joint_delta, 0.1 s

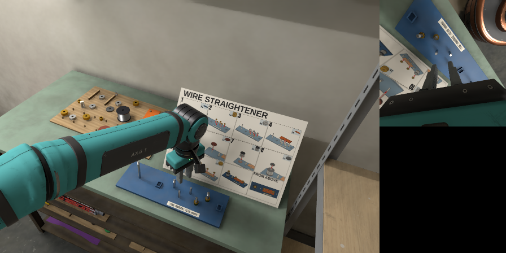R joints 42 -3 110 0 73 -82, 471 -370 92, 0 0 -100, -64 77 0, 26. Camera -41 -347 763, 74 -4 -67, 1 -100 7

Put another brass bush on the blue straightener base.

R422511485505504556500
